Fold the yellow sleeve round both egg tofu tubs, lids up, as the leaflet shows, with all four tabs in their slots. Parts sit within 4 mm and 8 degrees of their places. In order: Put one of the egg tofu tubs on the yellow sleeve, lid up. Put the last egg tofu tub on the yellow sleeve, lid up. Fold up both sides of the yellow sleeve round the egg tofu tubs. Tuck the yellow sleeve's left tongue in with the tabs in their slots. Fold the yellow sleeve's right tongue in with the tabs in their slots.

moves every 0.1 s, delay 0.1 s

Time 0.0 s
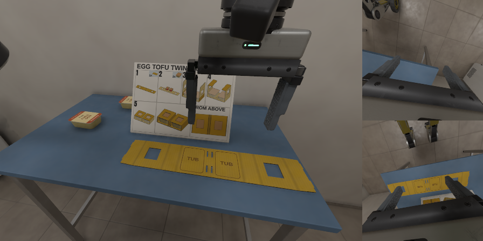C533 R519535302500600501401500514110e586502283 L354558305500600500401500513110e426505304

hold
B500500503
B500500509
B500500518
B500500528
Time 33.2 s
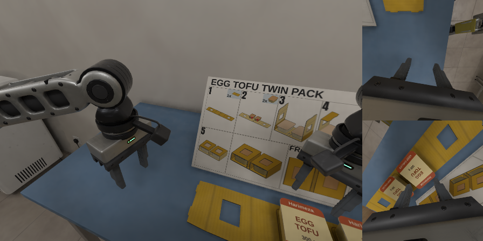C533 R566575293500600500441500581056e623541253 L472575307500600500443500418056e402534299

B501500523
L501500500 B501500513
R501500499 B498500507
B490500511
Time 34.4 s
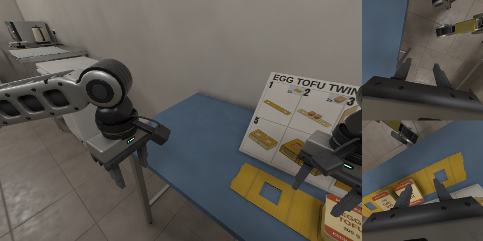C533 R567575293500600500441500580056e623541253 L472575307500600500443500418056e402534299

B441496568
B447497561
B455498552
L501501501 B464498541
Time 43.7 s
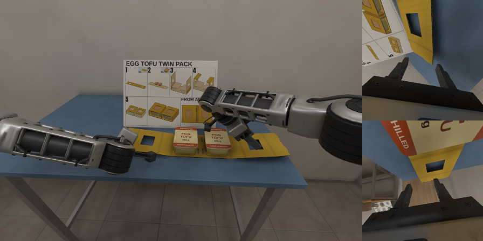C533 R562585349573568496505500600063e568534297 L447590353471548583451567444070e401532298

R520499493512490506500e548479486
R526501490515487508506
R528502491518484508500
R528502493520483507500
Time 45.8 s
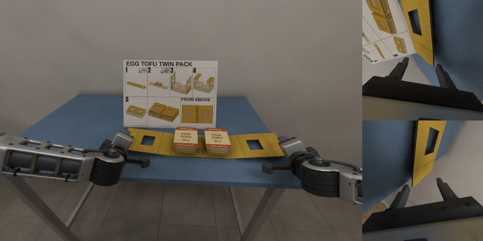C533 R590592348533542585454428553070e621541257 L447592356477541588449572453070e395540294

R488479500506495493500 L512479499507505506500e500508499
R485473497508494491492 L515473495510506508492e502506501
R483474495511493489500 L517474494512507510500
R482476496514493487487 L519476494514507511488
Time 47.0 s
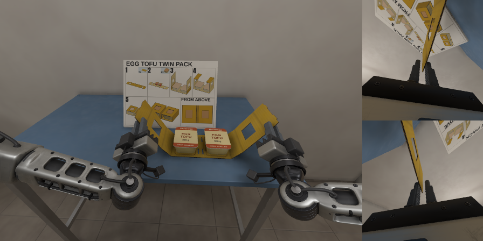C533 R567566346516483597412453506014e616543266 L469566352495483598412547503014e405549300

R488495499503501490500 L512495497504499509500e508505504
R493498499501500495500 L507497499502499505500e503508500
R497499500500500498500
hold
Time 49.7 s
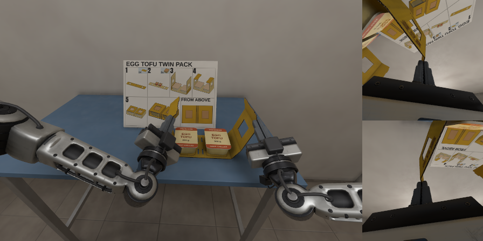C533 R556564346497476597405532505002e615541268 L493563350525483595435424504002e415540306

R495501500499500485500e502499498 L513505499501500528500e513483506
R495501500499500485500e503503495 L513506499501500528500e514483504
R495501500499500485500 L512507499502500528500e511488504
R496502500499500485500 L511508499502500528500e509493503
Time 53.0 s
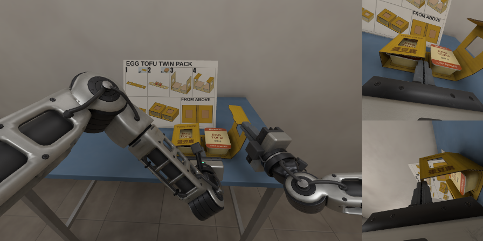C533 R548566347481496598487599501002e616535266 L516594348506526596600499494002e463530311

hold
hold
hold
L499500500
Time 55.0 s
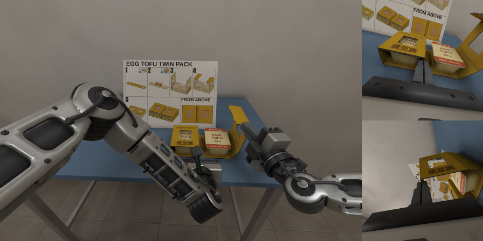C533 R548567347480496598487599501002e616535266 L515597348505526596600500494013e461535311

hold
hold
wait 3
L500500497
L500500493
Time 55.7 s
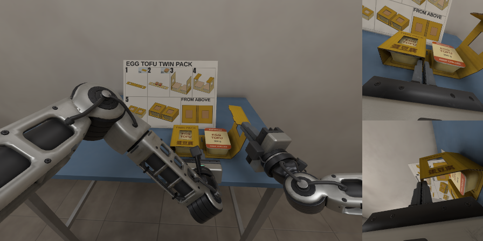C533 R548567347480496598487599501002e616535266 L515597348505526596600500494005e461535311

L500500491
L499499492
L495495492
R497501500499499499500 L489488493500500500511
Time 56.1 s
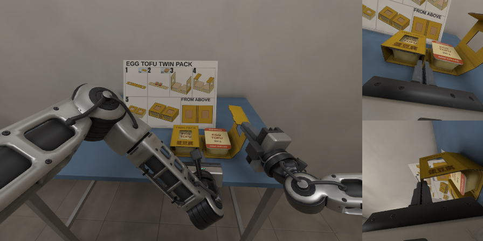C533 R548567347480496598487599501002e616535266 L515597345506526596600500494005e461535311

R487501500499499491500 L479481496
R477503500498499481500 L469477500500500500525
R472504500498499477500 L459479504498500498500
R473505500499499477500 L454482508496500497515
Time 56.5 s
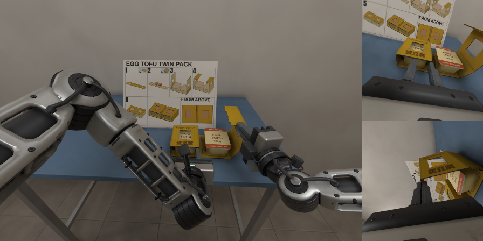C533 R542567347480500598501600500002e613533270 L506589343506526596600500494030e452528312

R474506501499499477500 L452484510495500496500e435485492
R476508501498499477500 L452484510494500496515e423496485
R479509501498498476500 L452484510494500495500e418506475
R484510500499498476500e482497513 L455485509495500496500e426510468
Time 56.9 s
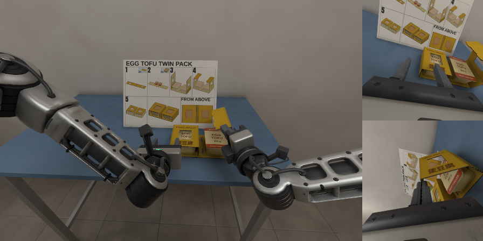C533 R531571347483509598536593497002e602529281 L485582347508534594600494494060e424522309

R487512500498498477500e486504510 L472491505498500498500e456508477
R488513500498499477500 L491496502
R489514500498499477500 L499500501500500500500
R491514500498499477500
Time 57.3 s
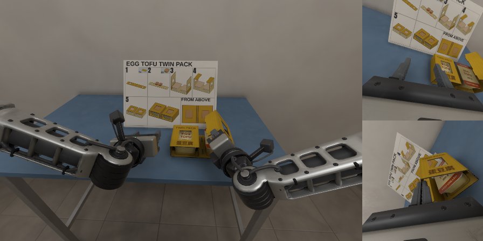C533 R525576348487517598566575496002e593528287 L473578349510537592599490494060e403524300

R492513500498499477500e482500509 L499500500
R493514500498499477500e483504508
R494514499498499478500e481500508
R496512499498499481500e481497507
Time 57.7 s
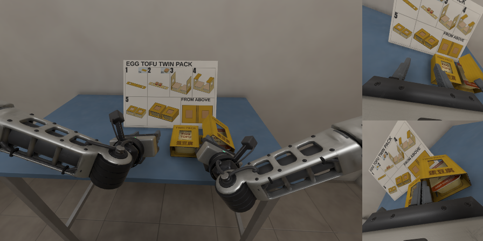C533 R522582348494522597588547495002e584528292 L473578349509537592599490494060e403524299

R497507499498499487500e491501503
R498504499499500493500e499506501
R499503499e502506500
Re504506499
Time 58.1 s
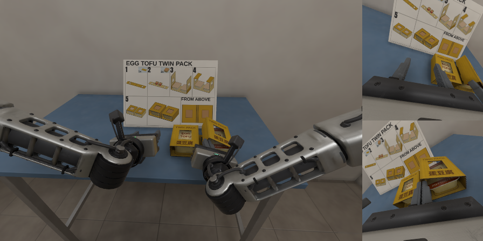C533 R520585348499524597596528494002e579529294 L473577349509538592599490494060e403524299

hold
hold
hold
R499504500499500493500
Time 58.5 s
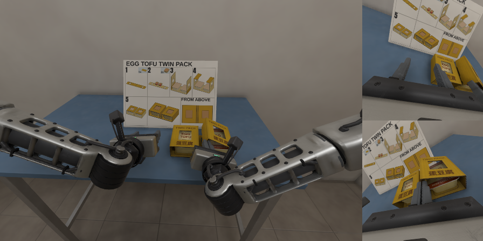C533 R520586348499524597596528494002e580531294 L473578349509537592599489494060e403524299

R498509500498500486500
R498511500498500485500
R498512500499500487500e491508503
R498513500499500490500e495513502
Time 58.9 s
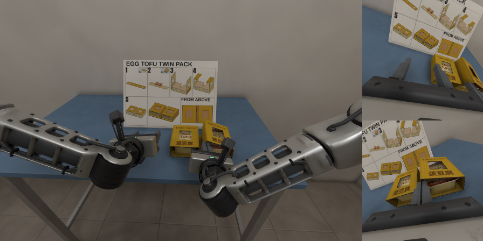C533 R520589348503525597599512494002e575531295 L473578349509537592599489494060e403524300

R499513500499500492500e496512501 Le499500500
R500510499
R500509500499500498500 L500501500
R501507500
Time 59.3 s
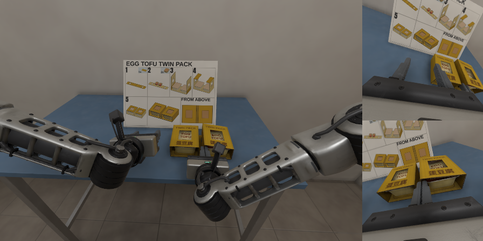C533 R519594348506525597600501493002e573536296 L473577349509537592599489494060e403524299

R501504500
hold
hold
hold
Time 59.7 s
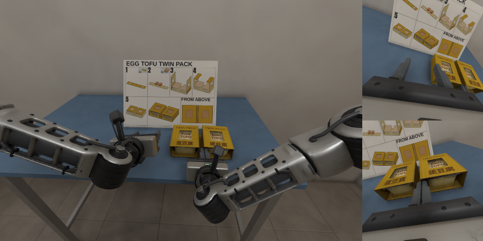C533 R519595348506525597600500494002e573537296 L473578349509537592599489494060e403525300

R501502500
R500503500
R500503499
R500503499e505508498
R500504499e506510498
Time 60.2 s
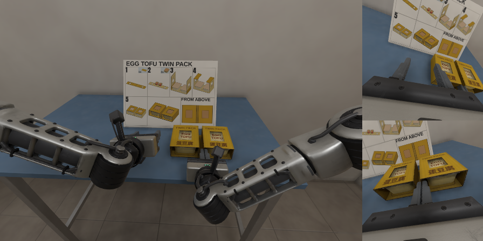C533 R519596348506525597600500494002e573538296 L473578349509537592599489494060e403525299

R500504500e506509498
hold
hold
hold
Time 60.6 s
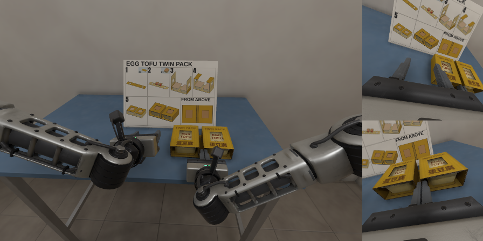C533 R519597348506525597600499494002e575541295 L473577349509537592599489494060e403525300

hold
R501502500499500501514
R501501500499500501507
R501500500
R501499500
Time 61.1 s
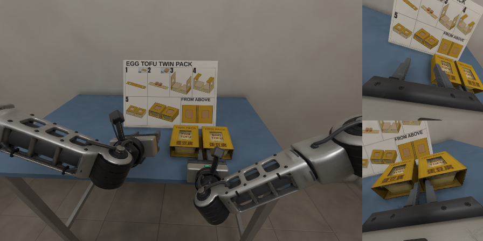C533 R519597348506526596600500494016e575541295 L473578349509537592599490494060e403525299

hold
hold
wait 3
R500500497
R500500493
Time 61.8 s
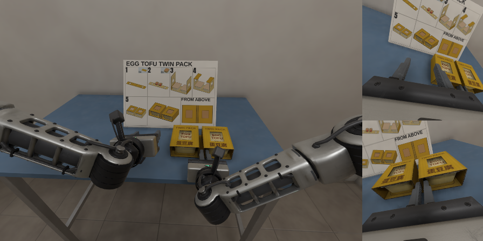C533 R520597348506526596600500494008e575541295 L473578349509537592599489494060e403525299

R500500491
R500499492
R504495491
R510488491501500500508
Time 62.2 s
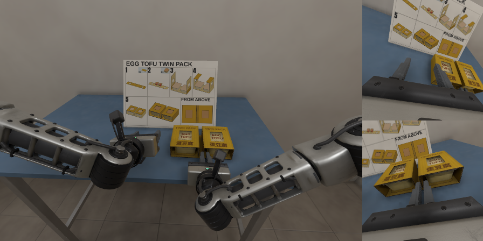C533 R520597345506526596600500494008e576541295 L473578349509537592599489494060e403525300

R520481493
R530477495500500500515
R539479499497500502500e545480479
R545483502495500504515e554484469
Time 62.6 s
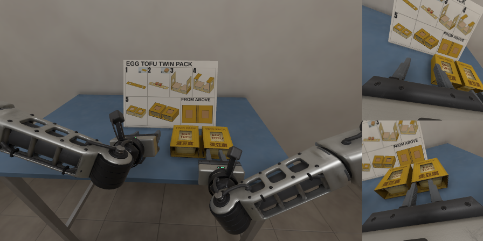C533 R528589341506526596600500494031e585535292 L473578349509537592599489494060e403525299

R548484504495500505500e557488460
R548484504496500505514e552491455
R544485503496500505500e543491455
R538488502496500504500e534495458
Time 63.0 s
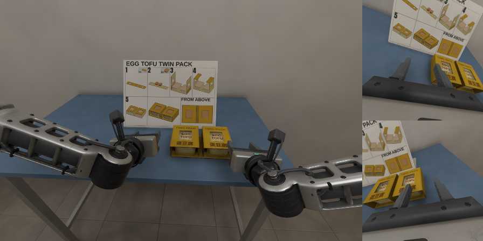C533 R549582343504533594600506494060e608529275 L473578349510537592599489494060e403525300

R526491502497500502500e520500471
R514495502499500501500e512502483
R506498501
hold
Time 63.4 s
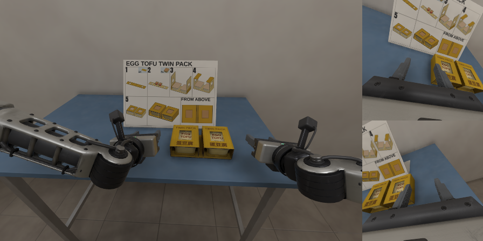C533 R561577343502537593599510494060e619528262 L473577349509537592599489494060e403524299

hold
hold
R489504509492500500488
R478508518485499499476
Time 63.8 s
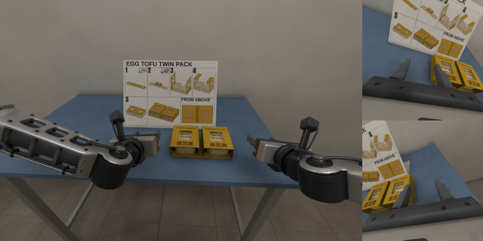C533 R561578344503539592599510493060e619529262 L473578349509537592599490494060e403525300

R472508522483499498500
R473507520483499498488
R473507519483499498500
R474507519482499498488
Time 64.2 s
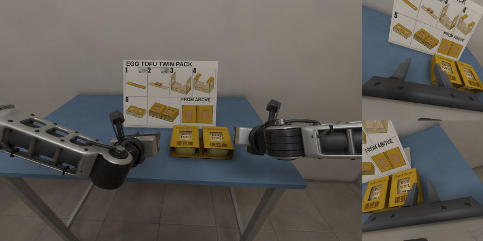C533 R549582353503561579600505493024e608521275 L473578349509537592599490494060e403525300

R473507519482499499500
R474507519483499499488
R476508517485499499500
R480510513487499499500
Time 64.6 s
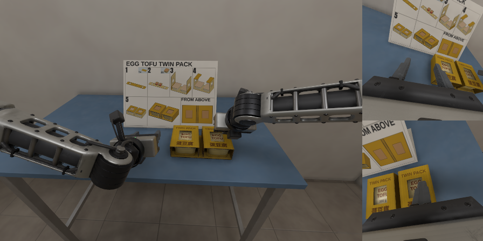C533 R538585362503579561600501493000e592517286 L473578349509537592599490494060e403525300

R488514507492500499500
R495515503497500500500
R500511500e497503502
R500506500
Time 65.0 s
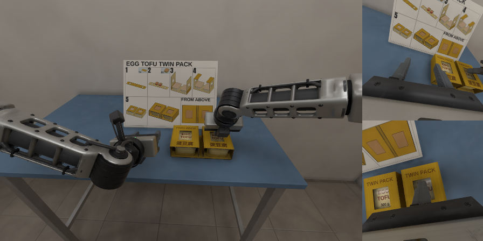C533 R533591365504585553600500494000e583520291 L473578349509537592599490494060e403525300

R500504500
R500505500
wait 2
R499505499
R498505499
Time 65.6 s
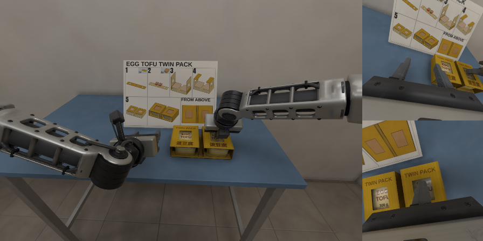C533 R533591365504584553600500494000e583520291 L473578349509537592599489494060e403525300

R497505498
R496505498
R496505498
hold
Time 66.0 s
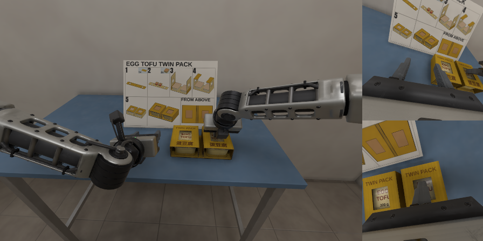C533 R533591365504584554600500493000e582520292 L473578349509537592599490494060e403525300

hold
R498497498
R499490498499500501514
R508483496503500501510
R516484491507500501520
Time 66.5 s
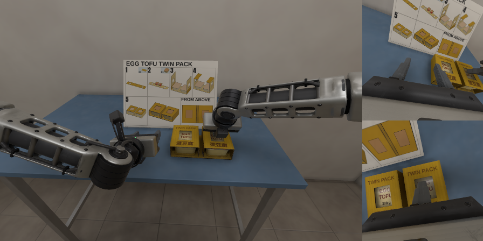C533 R532589364504585553600500493007e583519291 L473578349509537592599489494060e403525299

R526486486511501502500
R532488482513501503524
R535488480515501503500
R534489480515501503517
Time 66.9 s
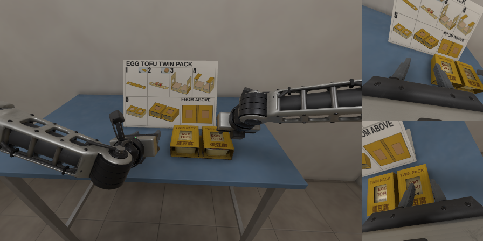C533 R543582358502576565600504493043e596515283 L473578349509537592599489494060e403525299

R532489482514500503500
R528490484512500502500
R519494488508501501500
R510497494504501500500
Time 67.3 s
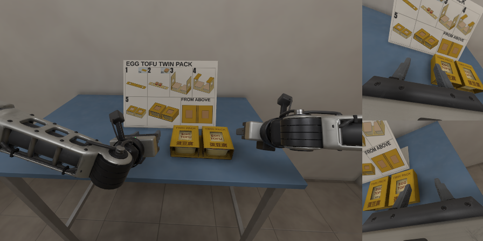C533 R557577350499560580599510494060e613519268 L473578349509537592599489494060e403525300

hold
R501500500500500500500
hold
hold
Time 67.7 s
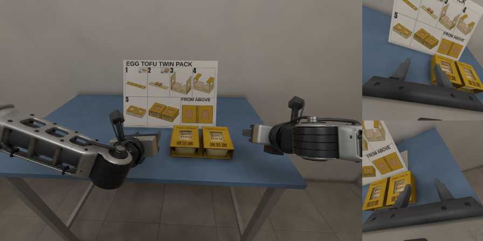C533 R559577348499557582599510494060e616521265 L473578349509537592599489494060e403525300

hold
hold
hold
hold
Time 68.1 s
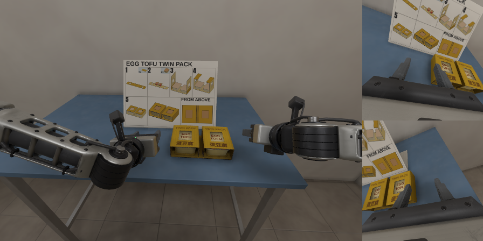C533 R559577348499557582599510494060e616521265 L473578349509537592599489494060e403525300

hold
hold
hold
hold
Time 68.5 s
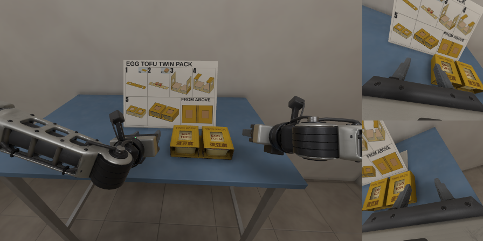C533 R559577348499557582599510494060e616521265 L473578349509537592599489494060e403525300

done
